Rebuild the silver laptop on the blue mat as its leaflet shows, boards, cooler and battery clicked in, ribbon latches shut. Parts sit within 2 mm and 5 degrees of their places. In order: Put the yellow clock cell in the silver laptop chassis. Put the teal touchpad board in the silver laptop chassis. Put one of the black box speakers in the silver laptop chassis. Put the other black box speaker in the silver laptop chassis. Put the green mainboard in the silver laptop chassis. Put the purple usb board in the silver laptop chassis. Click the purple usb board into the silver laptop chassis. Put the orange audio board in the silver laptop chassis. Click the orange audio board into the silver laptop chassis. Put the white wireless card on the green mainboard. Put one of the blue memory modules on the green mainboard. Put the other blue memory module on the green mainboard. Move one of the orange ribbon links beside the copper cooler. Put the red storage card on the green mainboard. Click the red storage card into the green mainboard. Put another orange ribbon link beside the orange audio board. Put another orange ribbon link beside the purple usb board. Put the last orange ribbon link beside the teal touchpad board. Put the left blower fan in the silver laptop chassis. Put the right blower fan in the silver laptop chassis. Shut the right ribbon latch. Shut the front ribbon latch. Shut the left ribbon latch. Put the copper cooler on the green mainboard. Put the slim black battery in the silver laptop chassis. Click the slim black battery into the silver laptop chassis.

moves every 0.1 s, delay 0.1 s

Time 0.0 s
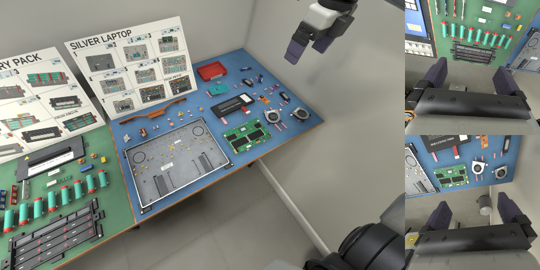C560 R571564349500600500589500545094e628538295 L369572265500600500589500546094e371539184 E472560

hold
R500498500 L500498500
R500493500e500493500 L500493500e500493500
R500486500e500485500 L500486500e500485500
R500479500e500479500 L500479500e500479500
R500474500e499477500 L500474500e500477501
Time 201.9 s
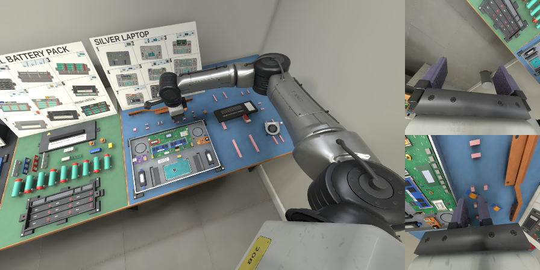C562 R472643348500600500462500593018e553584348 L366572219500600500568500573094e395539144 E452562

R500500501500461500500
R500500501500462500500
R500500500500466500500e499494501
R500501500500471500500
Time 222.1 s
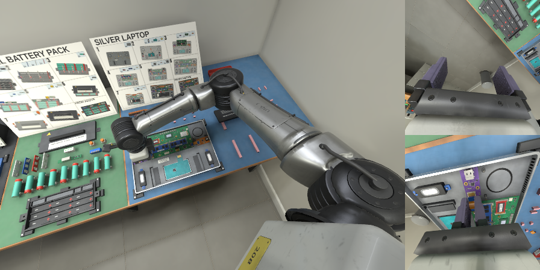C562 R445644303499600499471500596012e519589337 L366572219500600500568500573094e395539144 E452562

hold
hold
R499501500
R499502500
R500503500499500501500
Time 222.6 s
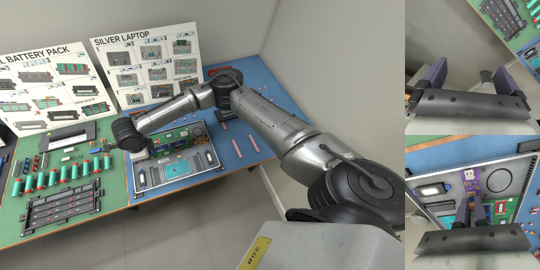C562 R445644304499600499470500595012e519589337 L366572219500600500568500573094e395539144 E452562

R500503500
R500503500500500500500
R500503500
R500503500
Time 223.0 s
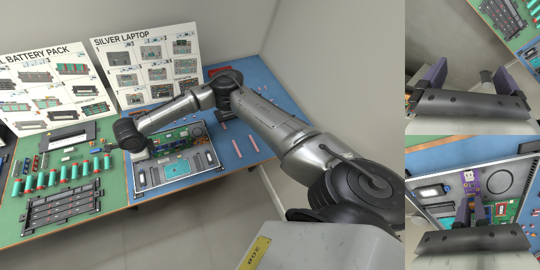C562 R445645304499600499470501595012e520590337 L366572219500600500568500573094e395539144 E452562

R500503500
hold
hold
hold
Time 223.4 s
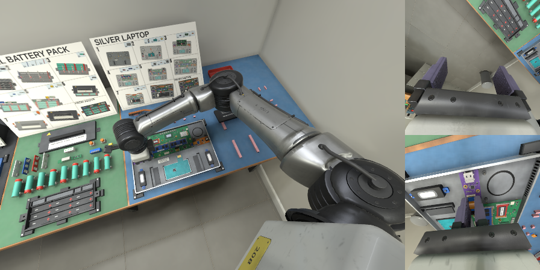C562 R445646303499600499470501595012e520591337 L366572219500600500568500573094e395539144 E452562

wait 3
R501500500
hold
R501502500
R500503500
hold
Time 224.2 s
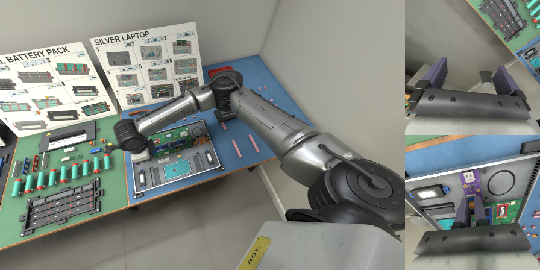C562 R445647303499600499470501595012e520591337 L366572219500600500568500573094e395539144 E452562

hold
hold
R500501500
hold
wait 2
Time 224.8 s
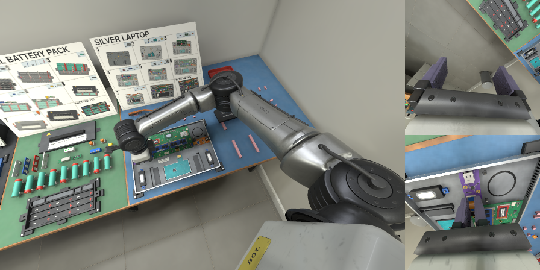C562 R445647303499600499470501595012e520591337 L366572219500600500568500573094e395539144 E452562

R500500500500500500504
hold
hold
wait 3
R500488500
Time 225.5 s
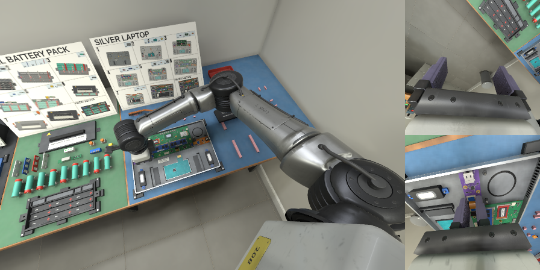C562 R445647303499600499470501595016e520591337 L366572219500600500568500573094e395539144 E452562

R502477503500498500500
R509473518500493500500
R519478536500486500506e527481517
R528485550500480500500e539482520
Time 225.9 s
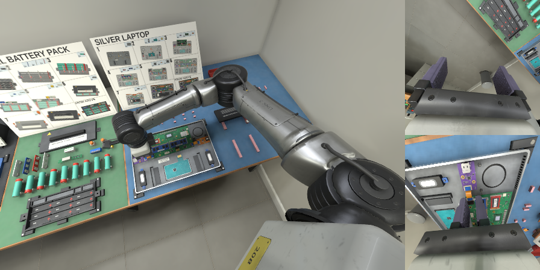C562 R447639308499600499464501593016e522587339 L366572219500600500568500573094e395539144 E452562

R532491557500477500500e542486518
R532496559501476500500
R532498559501476500500
R533500560501476500500
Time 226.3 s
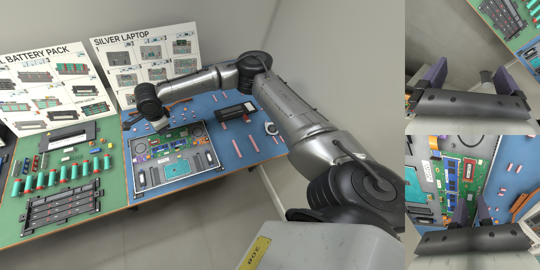C562 R460636331499600499436500577022e539581346 L366572219500600500568500573094e395539144 E452562

R533502560500476500500
R531505556500477500500
R528507550501479500500e524494503
R522509541501483500500e515496502
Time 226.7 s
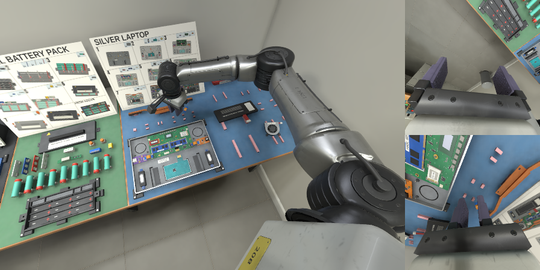C562 R474637354499600499414500552022e554580348 L366572219500600500568500573094e395539143 E452562

R517511532501487500500
R510514518501492500500
R504514507
R500510501
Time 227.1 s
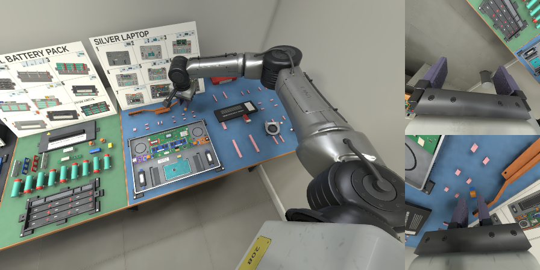C562 R480641365499600500407500537022e559579349 L366571219500600500568500573094e395539144 E452562

R499503500500500500500
hold
hold
R500500500
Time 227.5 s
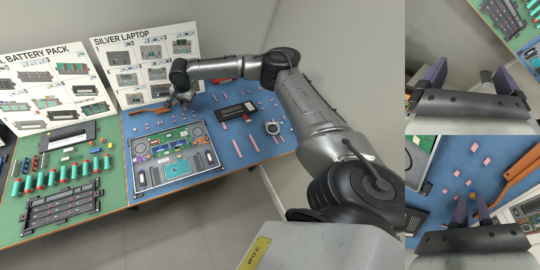C562 R480643366500600500407500537022e559580349 L366571219500600500568500573094e395539144 E452562

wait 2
R500507500
R500513500
R500516500
R500514500
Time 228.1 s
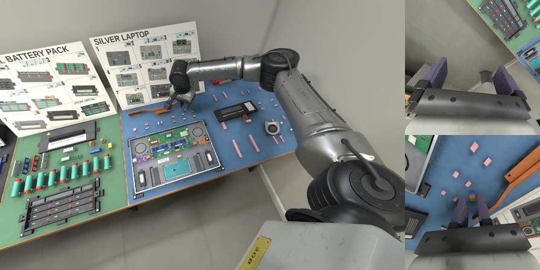C562 R480645366500600500407500537022e558582348 L366571219500600500568500573094e395539144 E452562

R500511500
R500508500
R500506500
R500504500
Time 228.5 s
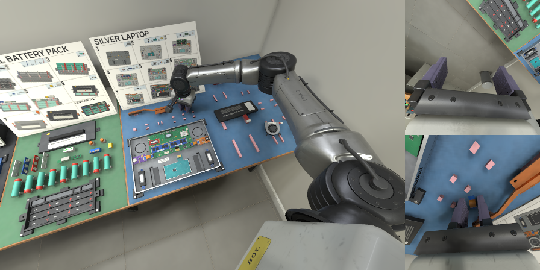C562 R480650366500600500407500537022e558584348 L366571219500600500568500573094e395539144 E452562

hold
hold
R500500500500500500488
hold
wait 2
